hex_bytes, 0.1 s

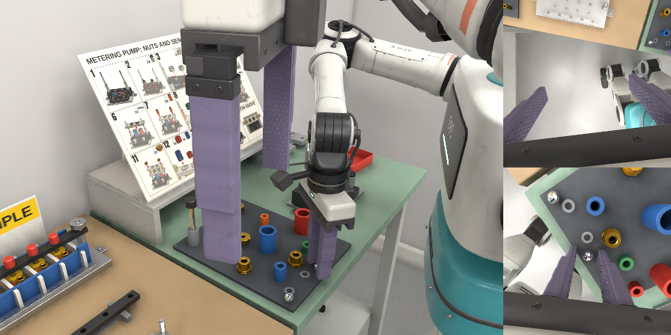R 123 525 615, 0 100 0, -25 0 97, 33. L 2 184 303, 0 100 0, 31 0 95, 128. Base. Camera 549, 0 47 88, 100 0 0

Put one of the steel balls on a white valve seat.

800800800800800800FFF800800800800800800000800800800
